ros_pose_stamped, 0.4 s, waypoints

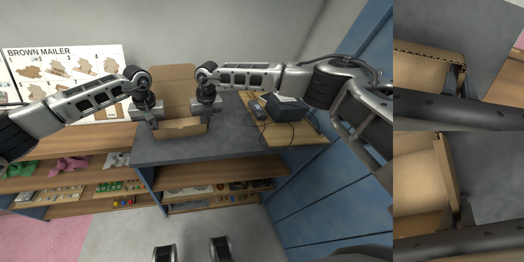R 518 -96 849, -1 -1 -100, 8 -100 1, 9. L 509 105 852, 0 -1 -100, -5 100 -1, 9. Base. Camera 119 -10 1234, 69 -9 -72, -13 -99 0
right_pose: {position: {x: 0.5178, y: -0.0955, z: 0.8493}, orientation: {x: 0.999, y: 0.043, z: -0.004, w: 0.003}}
right_gripper: {position: 0.0092}
left_pose: {position: {x: 0.5087, y: 0.1047, z: 0.8522}, orientation: {x: 0.024, y: -1.000, z: 0.003, w: 0.000}}
left_gripper: {position: 0.0089}
base: {forward: 0.0000, left: 0.0000, turn_left: 0.000}

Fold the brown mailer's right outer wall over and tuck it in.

right_pose: {position: {x: 0.5503, y: -0.0946, z: 0.8301}, orientation: {x: 0.998, y: 0.066, z: 0.001, w: -0.001}}
right_gripper: {position: 0.0065}
left_pose: {position: {x: 0.5341, y: 0.1071, z: 0.8301}, orientation: {x: 0.058, y: -0.998, z: 0.000, w: 0.001}}
left_gripper: {position: 0.0063}
